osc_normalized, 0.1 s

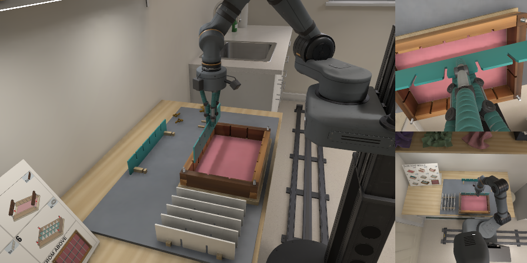R 467 34 164, 1 0 -100, 51 -86 1, 9. Base. Camera 206 933 671, 29 -82 -50, -95 -31 -3

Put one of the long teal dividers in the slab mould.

[-0.088, -0.004, -0.012, 0.000, 0.000, 0.000, 1.00, 0.000, 0.000, 0.000]
